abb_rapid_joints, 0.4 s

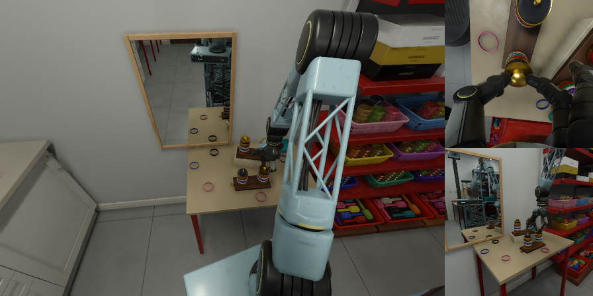R joints 32 35 4 119 -4 24 -22, 563 -270 155, 4 0 -100, 100 -7 4, 25, tips 0 -27 176, 30 95 177, 0 22 178, -30 95 176. Torso joints 542. Base. Camera 17 176 956, 66 -24 -71, -34 -94 0
MoveAbsJ [32.4,34.9,4.4,119.3,-3.7,23.8,-21.6], vmax, fine, tool0;
g_MoveTo 25.4;
Set_thumb [0.0,-26.5,175.7];
Set_index [30.3,94.7,176.6];
Set_middle [0.0,22.2,177.7];
Set_ring [-30.3,95.0,176.0];
Set_torso [542.2];
Set_base [0.0,0.0,0.0];

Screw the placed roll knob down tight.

MoveAbsJ [32.7,34.9,4.5,119.3,-3.9,23.4,-22.0], vmax, fine, tool0;
g_MoveTo 26.3;
Set_thumb [0.0,-27.5,175.7];
Set_index [30.3,94.6,176.7];
Set_middle [0.0,23.3,177.7];
Set_ring [-30.3,94.9,176.0];
Set_base [0.0,-0.1,0.0];
